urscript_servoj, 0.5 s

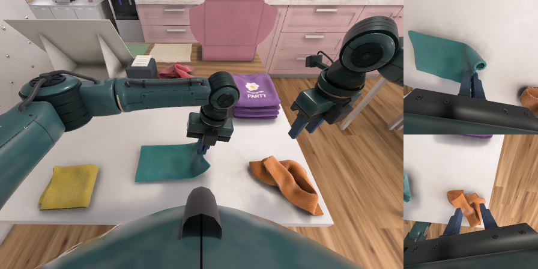R joints 79 61 -69 122 87 -100 39, 398 -247 970, 9 0 -100, 34 -94 3, 41. L joints 81 8 -91 89 80 -99 83, 417 -1 867, -1 20 -98, 1 -98 -20, 5. Torso joints 362. Base. Head 0 49. Camera 107 0 1287, 66 0 -75, 0 -100 0
servoj([1.3751, 1.0607, -1.2006, 2.1247, 1.5122, -1.7436, 0.6830]) # right
rq_move(161) # right
servoj([1.4117, 0.1336, -1.5946, 1.5559, 1.3913, -1.7272, 1.4400]) # left
rq_move(244) # left
set_torso([0.362])
set_base([0.000, 0.000, 0.0000])
set_head([-0.0016, 0.8518])

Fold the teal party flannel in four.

servoj([1.3742, 1.0604, -1.2013, 2.1252, 1.5102, -1.7428, 0.6837]) # right
servoj([1.3620, 0.5042, -1.4257, 1.8534, 1.4400, -1.5505, 1.3505]) # left
rq_move(255) # left
set_torso([0.363])
